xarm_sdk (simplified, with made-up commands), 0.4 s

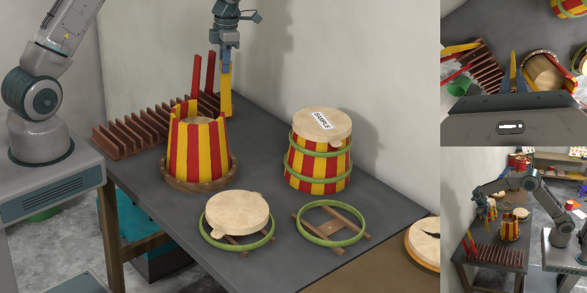R 613 -56 235, -9 -6 -99, -39 -92 10, 10. Camera -479 -1368 1071, 53 65 -54, 78 -63 1
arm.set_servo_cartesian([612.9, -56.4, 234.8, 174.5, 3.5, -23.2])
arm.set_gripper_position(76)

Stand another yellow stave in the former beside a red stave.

arm.set_servo_cartesian([589.0, -108.9, 233.1, 174.2, 3.6, 11.9])
arm.set_gripper_position(0)
